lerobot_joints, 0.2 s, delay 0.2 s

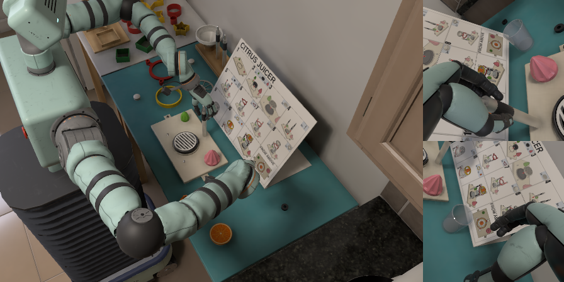R joints -12 106 -1 113 132 -40 -26, 392 -397 992, 0 1 -100, 76 65 0, 65, tips 12 0 104, 17 78 106, 4 78 105. L joints 80 30 -79 101 72 -61 56, 433 -82 933, -1 1 -100, -55 84 2, 20, tips 14 -23 105, 18 -56 106, 3 -55 105. Torso joints 282. Base. Camera 33 -878 1999, 28 52 -81, 88 -48 -1
{"right_j1.pos": -12.2, "right_j2.pos": 106.3, "right_j3.pos": -1.0, "right_j4.pos": 112.7, "right_j5.pos": 132.2, "right_j6.pos": -39.9, "right_j7.pos": -25.8, "right_grip.pos": 81, "right_thumb_x.pos": 12.5, "right_thumb_y.pos": 0.1, "right_thumb_z.pos": 104.2, "right_index_x.pos": 17.3, "right_index_y.pos": 78.0, "right_index_z.pos": 105.5, "right_middle_x.pos": 3.7, "right_middle_y.pos": 78.2, "right_middle_z.pos": 105.1, "left_j1.pos": 80.0, "left_j2.pos": 30.0, "left_j3.pos": -79.5, "left_j4.pos": 101.1, "left_j5.pos": 72.4, "left_j6.pos": -61.2, "left_j7.pos": 56.0, "left_grip.pos": 25, "left_thumb_x.pos": 13.5, "left_thumb_y.pos": -23.1, "left_thumb_z.pos": 104.5, "left_index_x.pos": 17.8, "left_index_y.pos": -55.8, "left_index_z.pos": 105.6, "left_middle_x.pos": 3.0, "left_middle_y.pos": -55.1, "left_middle_z.pos": 104.8, "t1.pos": 282.1, "forward.pos": 0.0, "left.pos": 0.0, "turn_left.pos": 0.0}

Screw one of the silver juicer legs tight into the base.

{"right_j1.pos": -12.1, "right_j2.pos": 106.3, "right_j3.pos": -1.1, "right_j4.pos": 112.7, "right_j5.pos": 132.1, "right_j6.pos": -39.9, "right_j7.pos": -25.8, "right_grip.pos": 81, "right_thumb_x.pos": 12.6, "right_thumb_y.pos": -0.2, "right_thumb_z.pos": 104.1, "right_index_x.pos": 17.3, "right_index_y.pos": 78.0, "right_index_z.pos": 105.6, "right_middle_x.pos": 3.9, "right_middle_y.pos": 78.9, "right_middle_z.pos": 105.8, "left_j1.pos": 82.3, "left_j2.pos": 18.6, "left_j3.pos": -80.6, "left_j4.pos": 100.4, "left_j5.pos": 72.9, "left_j6.pos": -104.4, "left_j7.pos": 128.1, "left_grip.pos": 10, "left_thumb_x.pos": 12.2, "left_thumb_y.pos": -29.0, "left_thumb_z.pos": 104.7, "left_index_x.pos": 17.6, "left_index_y.pos": -49.9, "left_index_z.pos": 105.7, "left_middle_x.pos": 3.0, "left_middle_y.pos": -50.1, "left_middle_z.pos": 105.1, "t1.pos": 282.0, "forward.pos": 0.1, "left.pos": 0.1, "turn_left.pos": 0.0}
